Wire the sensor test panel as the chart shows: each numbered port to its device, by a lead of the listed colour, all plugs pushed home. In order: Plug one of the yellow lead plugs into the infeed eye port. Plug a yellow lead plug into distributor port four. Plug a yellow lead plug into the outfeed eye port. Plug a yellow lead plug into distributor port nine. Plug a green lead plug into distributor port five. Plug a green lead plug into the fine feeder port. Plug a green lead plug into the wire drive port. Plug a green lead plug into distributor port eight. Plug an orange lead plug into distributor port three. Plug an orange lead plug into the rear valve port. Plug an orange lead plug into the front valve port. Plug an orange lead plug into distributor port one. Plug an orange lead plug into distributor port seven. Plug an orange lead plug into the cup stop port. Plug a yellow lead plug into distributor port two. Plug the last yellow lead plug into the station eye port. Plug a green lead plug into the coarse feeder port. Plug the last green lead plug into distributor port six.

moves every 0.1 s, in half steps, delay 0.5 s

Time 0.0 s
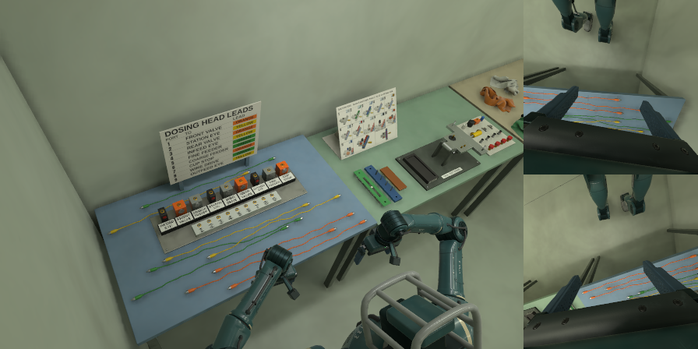C551 R611780390500600500407500464110e676758406 L525786363500600500407500464110e491733296

hold
B504501501
B513503504
B526506509
B539510513
B549512516
B557514518
B560515519
B561516520
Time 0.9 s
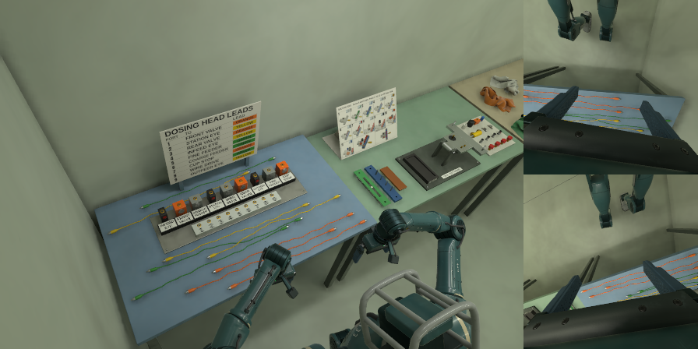C551 R609779392500600500407500464110e674758408 L523786364500600500407500464110e490733297

B559515519
B554513518
B547511515
B537509512
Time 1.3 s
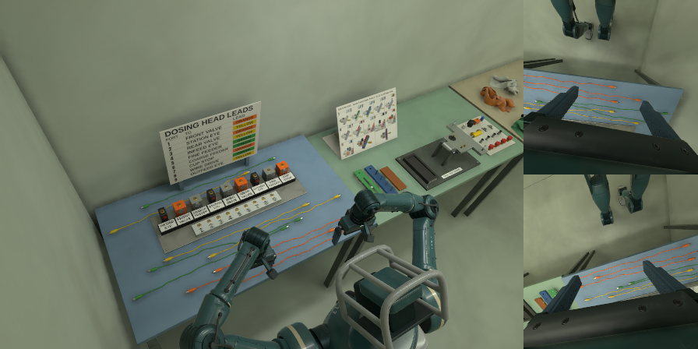C551 R591780410500600500409500459110e658758428 L507786379500600500409500459110e479733308

B525506508
B511503504
hold
hold
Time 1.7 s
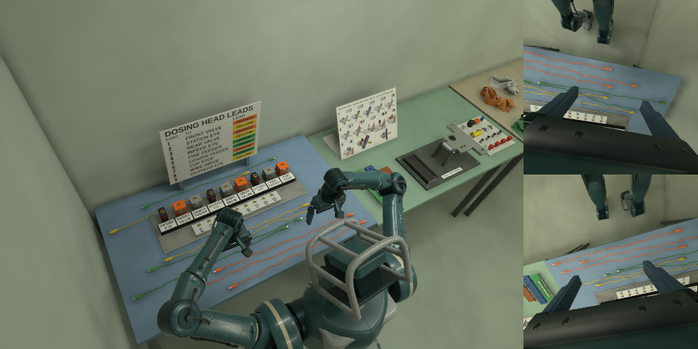C551 R570780430500600500411500454110e636758451 L488786394500600500411500454110e463733322

hold
hold
hold
hold
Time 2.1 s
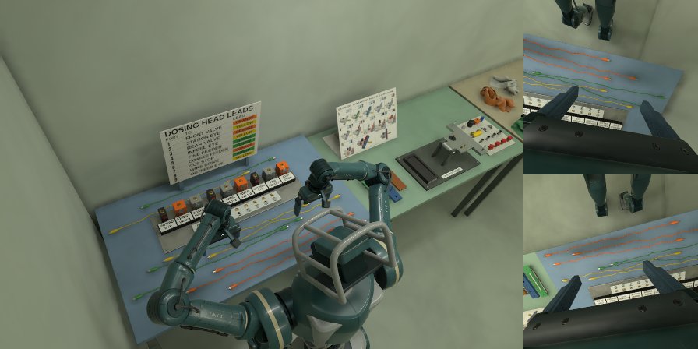C551 R562780437500600499412500452110e625758462 L481786399501600500412500452110e456733328

hold
R500506500e500506500 L500506500e500506500
R500520500e500520500 L500520500e500520500
R500538500e500536500 L500538500e500536500
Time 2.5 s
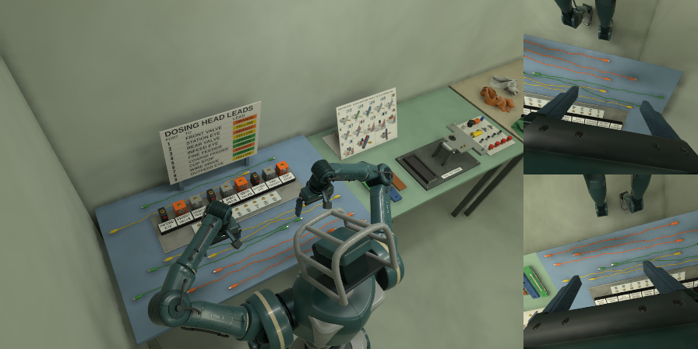C551 R563780436500600500412500452110e626758462 L482786398500600500412500452110e457733327

R500550500e502546501 L500550500e500544500
R500554500e502550501 L500554500e497546501
R500548500e500546500 L500546500e497544501
R500540500e500540500 L500540500e500540500
R500538500e500540500 L500540500e500540500
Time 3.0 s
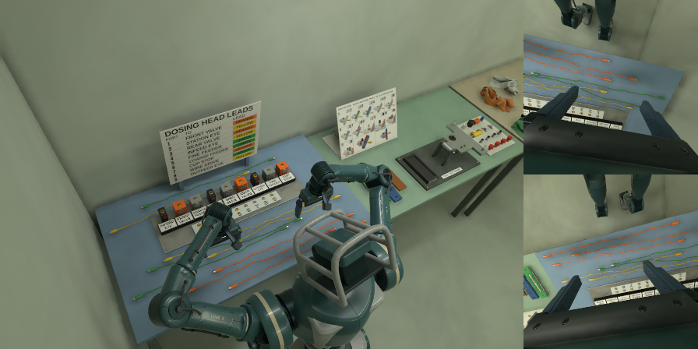C551 R563783436500600500412500452110e626760462 L482789398500600500412500452110e456735328

R500538500e500540500 L500538500e500540500
R499538502e500538500 L500536500e500540500
R500532500e498534499 L500532500e503538499
R500516500e497522498 L500518500e503526499
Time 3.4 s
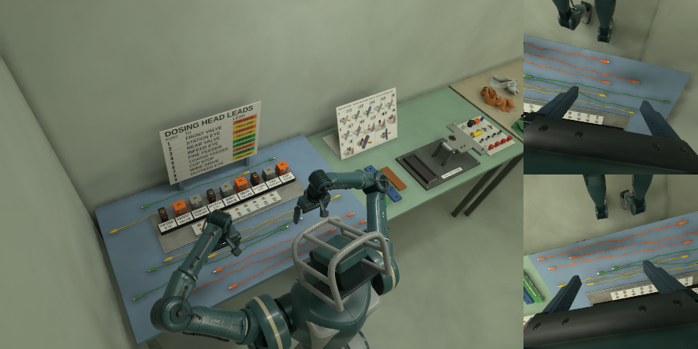C551 R563793436500600500412500452110e626770462 L482800398500600500412500452110e456744328

hold
R500500500
hold
hold
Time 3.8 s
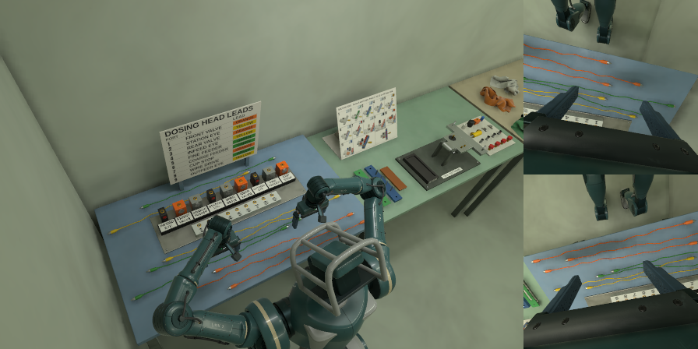C551 R563802436500600500412500452110e626779462 L482808398500600500412500452110e456753328

hold
hold
L494500506504500501500
L485500512509500501500
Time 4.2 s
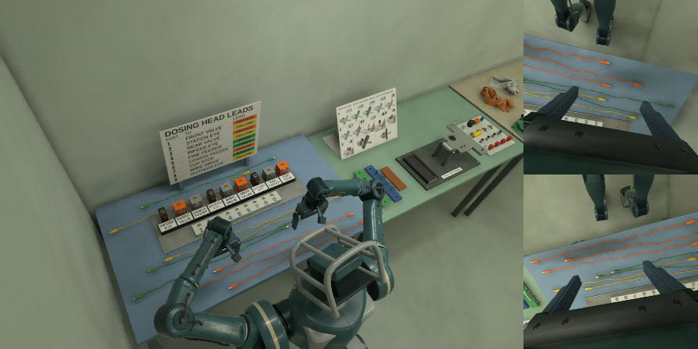C551 R563803436500600500412500452110e625781462 L482809398500600500412500452110e456756328

L476500518513498502500
L466498525519498503500e498508482
L457494532524500507500e499508476
L447492537529500507500e496512473
L436490542532500509500e492518468
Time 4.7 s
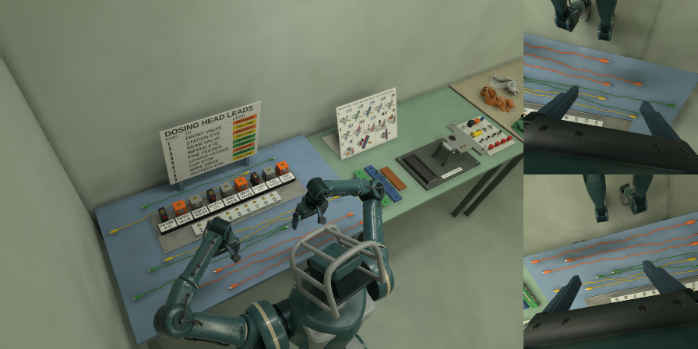C551 R563803436500600500412500452110e625782462 L481809399500600502412501452110e456756327

L423484543537500513500e492524466
L415480541541500518500e491530463
L405474542543502522500e491532460
L397470539545504526500e491538460
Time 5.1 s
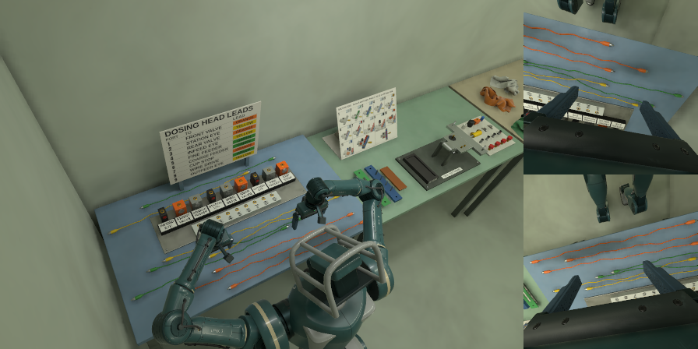C551 R563803436500600500412500452110e625782462 L473808405497598517412505452110e455758324

L390464535547506531500e489544459
L386460527546506536500e489550459
L388460519545508540500e490556462
L393462515544510546500e490562464
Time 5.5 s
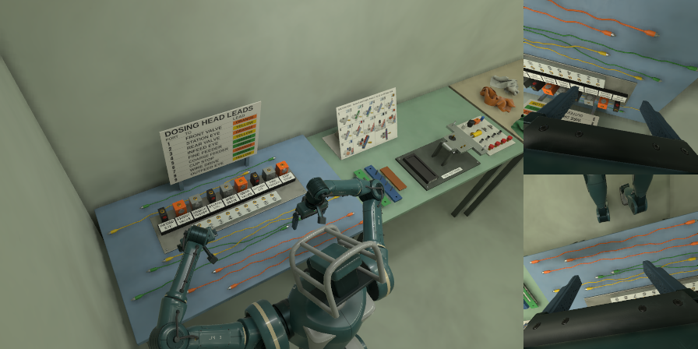C551 R563803436500600500412500452110e625782462 L456805414487589543411509455110e454763317

L402462509540510551500e489568473
L416466507537512556500e489572476
L431472507535516562500e489578483
L451480508532518567500e492580487
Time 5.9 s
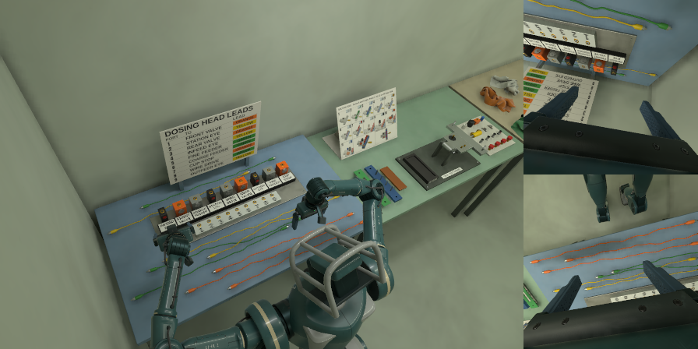C551 R563803436500600500412500452110e625782462 L433797421472565570408502461110e451772309

L473486511528518569500e490580501
L494488516523518573500e490580508
L513488521520518578500e491572518
L529490524515518578500
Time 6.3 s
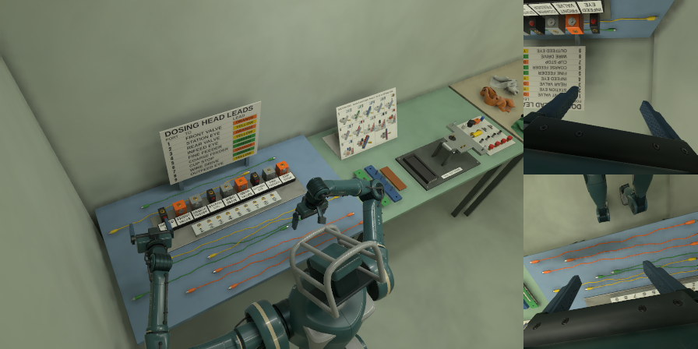C551 R563803436500600500412500452110e625782462 L413790423461529588408476467110e449786302

L547496531511520577500
L559504537508520578500
L575512543506524581500
L591524547503528582500e488518543
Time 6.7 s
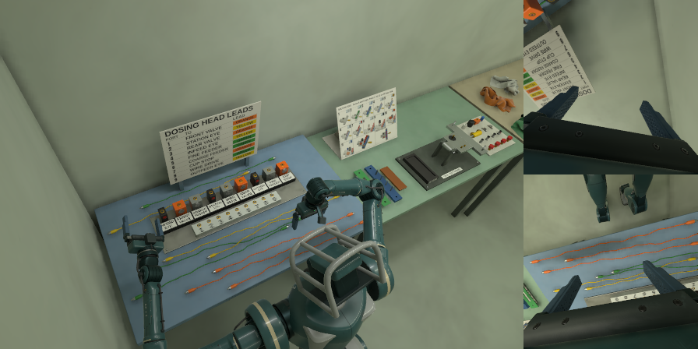C551 R563803436500600500412500452110e625781462 L409787425469493595427438472110e447802302

L603538547503532582500e488510547
L609548546502534583500e488508554
L614560542499538584500e489502555
L614572535498540585500e490494558
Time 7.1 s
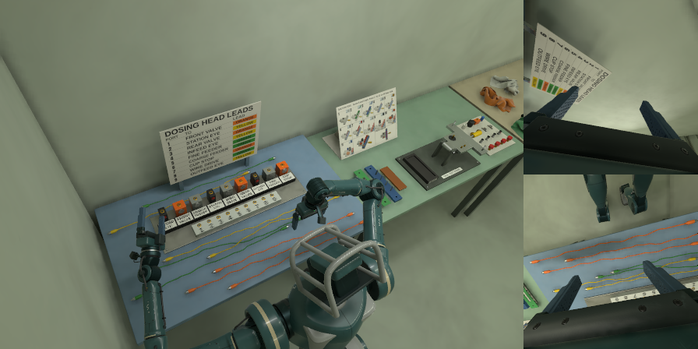C551 R563803436500600500412500452110e626781462 L420787433495474597469409474110e446813308

L603582526495542586500e491486557
L587590517494544585500e493480558
L571594509492546584500e495474554
L549596499489544582500e496466553
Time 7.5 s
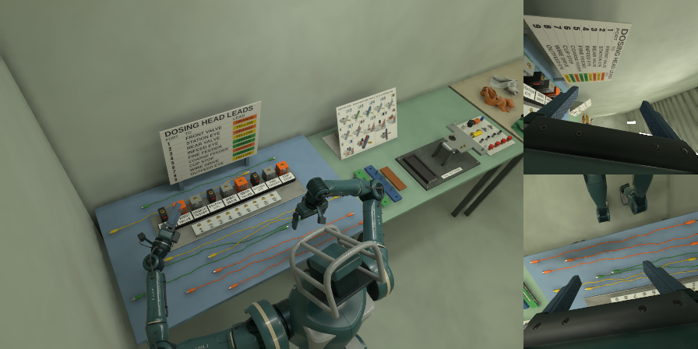C551 R563803436500600500412500452110e625782462 L443796443534481592522406473110e443816318

L527594489484544581500e498460549
L503586481484542578500e500460546
L480576477480540576500e501458542
L460568471479538575500e505450542
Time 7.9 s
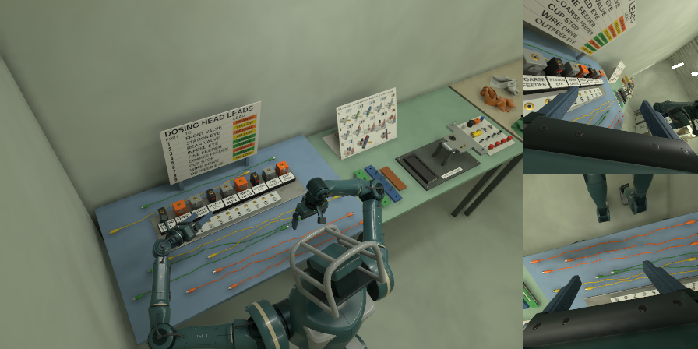C551 R563803436500600500412500452110e625782462 L464814448564516575563433460110e441813331

L443554467475536573500e507448536
L429538462472534570500e509450533
L421524459470530567500e510454531
L419510460471526562500e511456527
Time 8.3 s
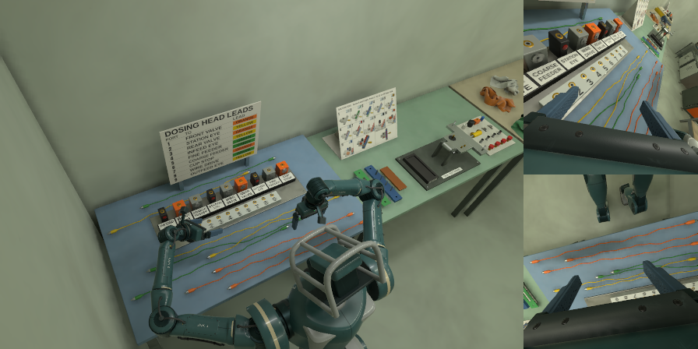C551 R563803436500600500412500452110e625782462 L468833445562561550576471442110e441806341

L419496463469524557500
L425484464471518550500
L430476468473514544500
L437470468474512538500e512468515
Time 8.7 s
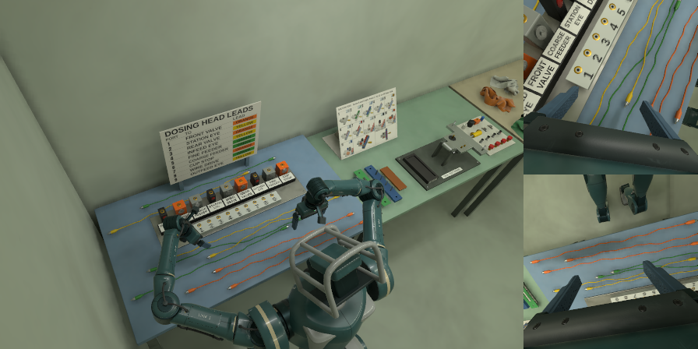C551 R563803436500600500412500452110e625782462 L455843437530593522566496425110e442796349

L447468474478508533500
L457470478481506528500
L466474482484504523500
L474478485488502518500
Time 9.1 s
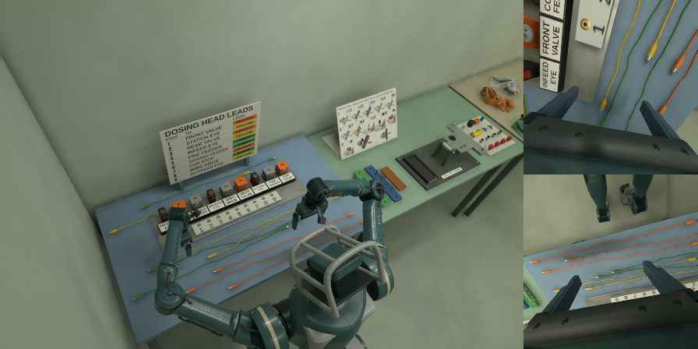C551 R563803436500600500412500452110e625782462 L438842429493600499553503415110e445788354

L482484491492502512500
L491490496
L497496498499500502500
hold
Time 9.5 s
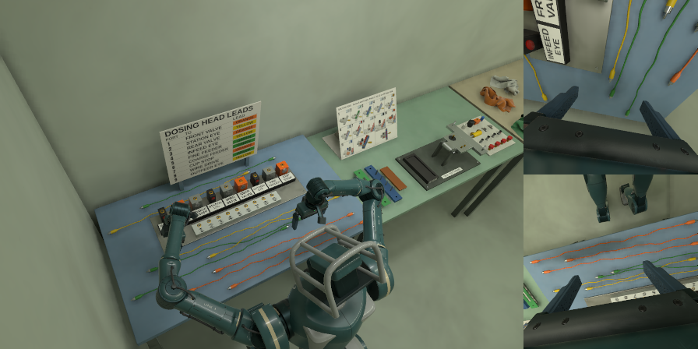C551 R563803436500600500412500452110e625782462 L427835423470594485547501412110e447782356

hold
hold
hold
hold
